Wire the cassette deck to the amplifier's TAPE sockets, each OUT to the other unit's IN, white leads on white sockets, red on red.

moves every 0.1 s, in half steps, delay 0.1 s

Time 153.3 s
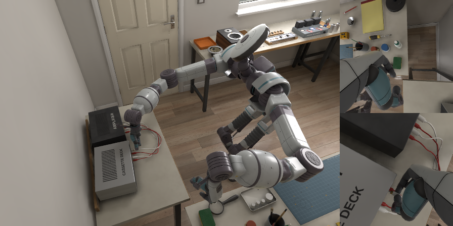C544 R433802474515571431491571570000t524545632i527569635m509556578e487745589 L519735373448571547443430543016t524467633i525416635m508446593e634718389

R488500497
R493500497
Rt504519491i505479485
hold
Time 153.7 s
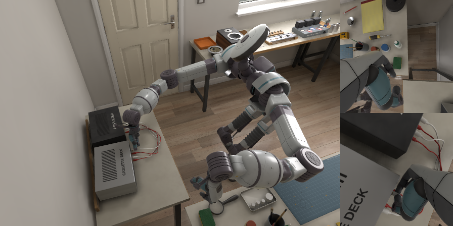C544 R431802474515571431491571570000t524545632i527569635m509556578e487744588 L519735373448571547443430543016t524467633i525416635m508446593e634718389

hold
R493500497499502502500
R489500495
R487500495500504500500
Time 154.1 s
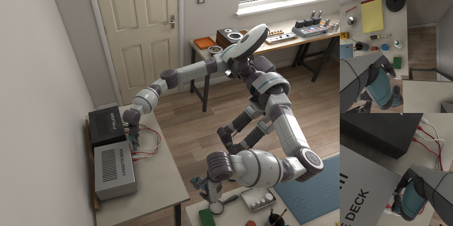C544 R430802473514571430491571570000t524545632i527569635m509556578e487744587 L519735373448571548443430543016t524467633i525416635m508446593e634718389

R485500494
R483500495500504500500
R481500494500504500500
R483500495
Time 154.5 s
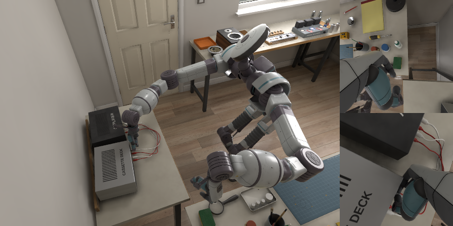C544 R428802473512571430493571570000t523545632i527569635m509556578e488744586 L520735373448571547443430543016t524467633i525416635m508446593e634718389

R483500495t505520489i505479487
hold
R485500494500500500500
hold
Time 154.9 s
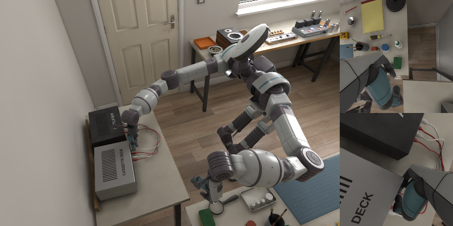C544 R428802473511571430494571571000t521546632i527569635m509556578e488744585 L520735373448571547443430543016t524467633i525416635m508446593e634718389

hold
R484500496
hold
R490500498500498500500
R498500499500496500500
R502500501500494500500
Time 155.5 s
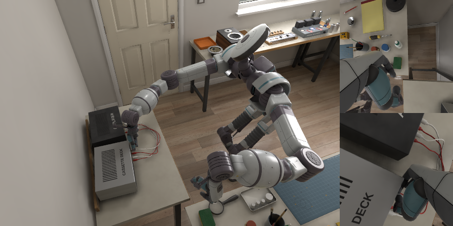C544 R428802473511571430494571571000t520546632i527569635m509556578e488744585 L520735373448571547443430543016t524467633i525416635m508446593e634718389

R504500502
R504500502
hold
hold
R501500498501498498500t502511495i502489494
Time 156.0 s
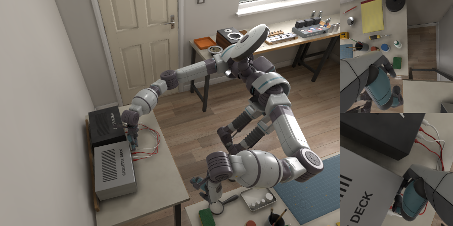C544 R428802473512571431492571570000t522545632i527569635m509556578e487744586 L519735373448571548443430543016t524467633i525416635m508446593e634718389

Rt499500500i500499500
R498500499t500499500i500501500
hold
Rt501500499i500501499
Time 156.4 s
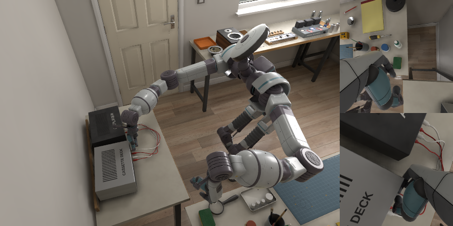C544 R428802473514571431492570571000t521543633i527570636m509556578e488744585 L519735373448571547443430543016t524467633i525416635m508446593e634718389

R503500499t501499500
R502500501t501495500i499505500m500500501
R503496503t502490502i499511500m500499506
R504488512t502488501i498513499m500499507
R506480522t501493501i499508500m500500507
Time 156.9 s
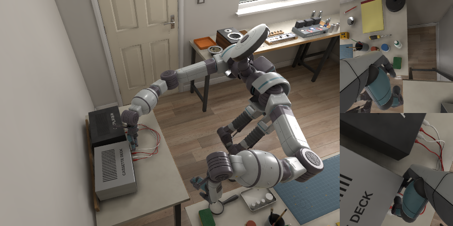C544 R428802473514571431492570571007t522538633i526576635m509556580e488744585 L519735373448571548443430543016t524467633i525416635m508446593e634718389

R506472526t501499500m500500507e491484537
R512466524m500499506
R518448520i500499500m500499505
R525432517
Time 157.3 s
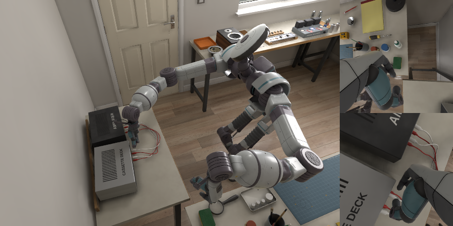C544 R430796478513571431492570571016t524533634i525584635m509555590e486742592 L519735373448571548443430543016t524467633i525416635m508446593e634718389

R535412519503496503500
R545408521505492509500e490456535
R549424523511484515500e491452531
R549450523515478521500e494456530
